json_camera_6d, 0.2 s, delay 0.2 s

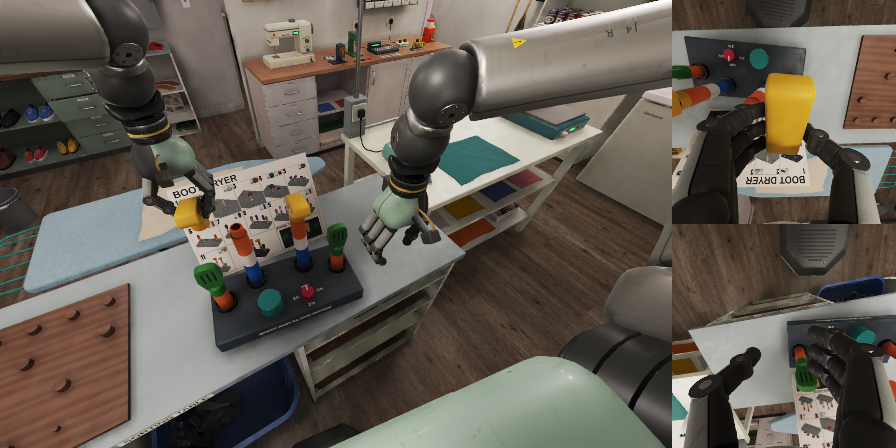R 113 41 532, 0 69 73, -92 29 -28, 54, tips 0 -37 145, 23 35 146, 0 35 147, -23 35 146. L -286 -32 521, 2 73 69, -92 28 -27, 32, tips 0 26 144, 23 -24 146, 0 -24 146, -23 -25 146. Base. Camera 1600, 0 -68 -73
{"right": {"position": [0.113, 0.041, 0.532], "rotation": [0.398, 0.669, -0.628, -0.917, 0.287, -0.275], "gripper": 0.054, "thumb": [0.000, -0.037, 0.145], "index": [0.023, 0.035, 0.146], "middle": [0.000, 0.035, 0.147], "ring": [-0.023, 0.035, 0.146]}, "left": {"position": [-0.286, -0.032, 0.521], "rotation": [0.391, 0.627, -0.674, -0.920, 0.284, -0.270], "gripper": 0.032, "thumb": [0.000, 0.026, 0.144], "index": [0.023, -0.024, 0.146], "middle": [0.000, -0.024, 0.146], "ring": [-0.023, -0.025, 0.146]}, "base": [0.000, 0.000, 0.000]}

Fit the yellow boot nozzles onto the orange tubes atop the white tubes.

{"right": {"position": [0.114, 0.043, 0.532], "rotation": [0.398, 0.666, -0.631, -0.917, 0.292, -0.271], "gripper": 0.055, "thumb": [0.000, -0.037, 0.145], "index": [0.023, 0.035, 0.146], "middle": [0.000, 0.035, 0.147], "ring": [-0.023, 0.035, 0.146]}, "left": {"position": [-0.288, -0.032, 0.522], "rotation": [0.391, 0.627, -0.674, -0.920, 0.285, -0.269], "gripper": 0.017, "thumb": [0.000, 0.006, 0.137], "index": [0.023, -0.011, 0.142], "middle": [0.000, -0.013, 0.143], "ring": [-0.023, -0.011, 0.143]}, "base": [0.000, 0.000, 0.000]}
